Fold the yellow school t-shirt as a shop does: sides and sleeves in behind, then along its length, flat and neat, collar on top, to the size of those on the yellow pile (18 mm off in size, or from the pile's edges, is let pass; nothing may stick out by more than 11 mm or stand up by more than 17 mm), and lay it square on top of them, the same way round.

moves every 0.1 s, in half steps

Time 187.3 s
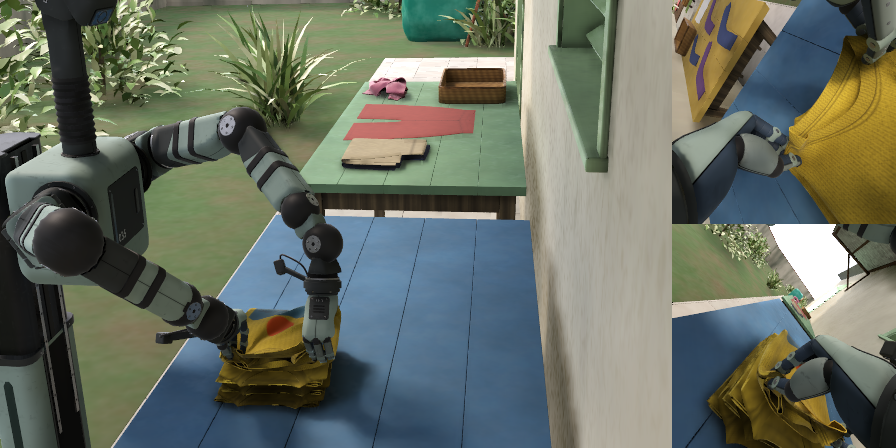C520 R449691605505595532515468594000t511529604i518540605m507544606r490538603e410607527 L488693600505595531514469594001t512473605i518458605m502459606r489462602e455604660

R497514495 L497512495
R497514495501500498500 L499510497
R497512497 L499510497
R497510497 L497508497
R499508497 L498506499
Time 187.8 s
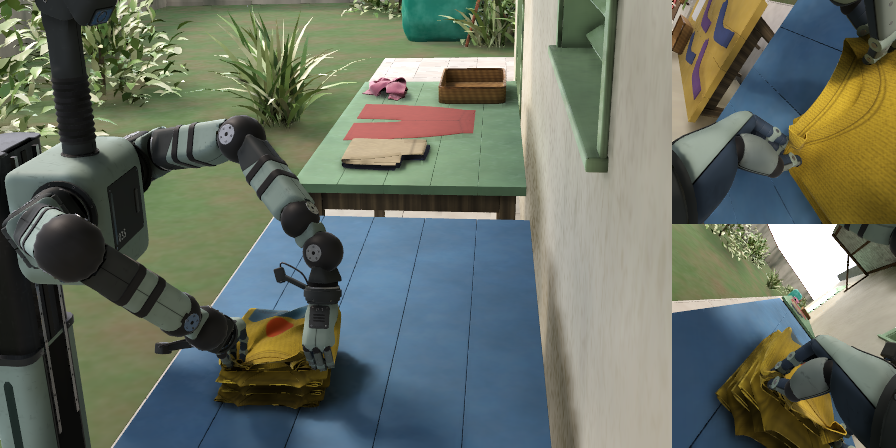C520 R449694604506594532514467593000t511529604i518540605m507544606r490538603e410609527 L488696599505595532514468594001t512473605i518458605m502460606r489462602e455607658

L498504499
L498504499
R498504499
hold
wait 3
R499502497495500503500i497481490 L499500504496502501500
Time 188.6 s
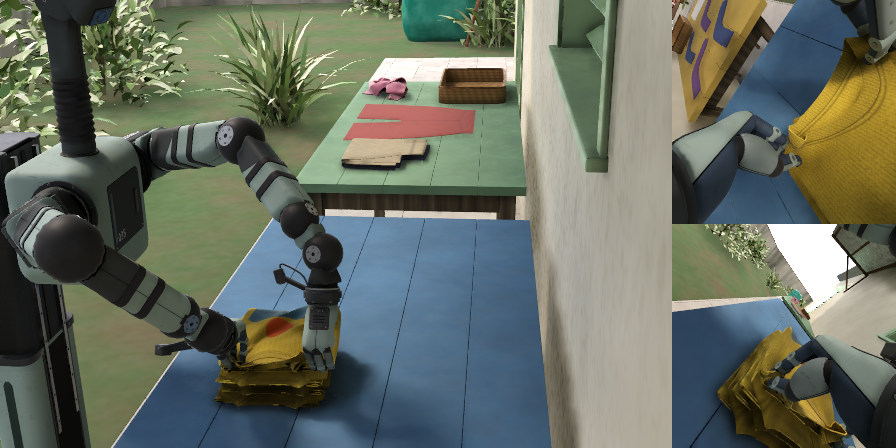C520 R449695604506594532514467593001t511529604i518540605m508544606r490538603e410609527 L488696599505595532514468594001t512473605i519458606m502460606r489462602e455608657

R497502495491500503500t504523490i498490495m497494497r499506501 L499500504493500502500t504474489i498512494m501504496r499494501
R497502495489500503500t502502498i500509501m497508500r499516502 L499500502491500501500t501495498i499492501m500488500r499483501
R495502494489500501500t501485500i500523501m497518500r499524500e501494503 L498500499491500501500t501514500i500479501m500479500r500475500
R496502492489500501500t501480500i497525500m498519500r500521500 L496500499489500501500t501519500i500478500m501478500r501479500
R498500493491500501500t501479500i498520498m498517499r501513499 L496500499489500501500t501520499i500480498m502484498r501489499
